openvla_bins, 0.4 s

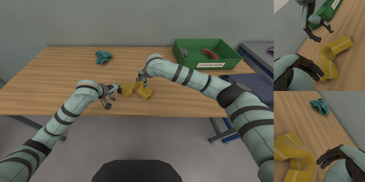R 34 -48 609, 2 68 74, -34 -69 64, 52, tips 13 7 104, 17 71 105, 3 72 105. L -108 26 560, 7 52 85, -49 76 -42, 34, tips 13 -16 104, 17 -62 105, 3 -63 105. Base. Head 0 43. Camera 542, 0 -62 -78

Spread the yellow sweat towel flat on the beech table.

146 149 108 146 99 104 165 128 128 128 128 128 128 128 128 128 128 128 128 128 128 128 107 128 128 128 128 128 128 128 128 128 128 128 128 128 128
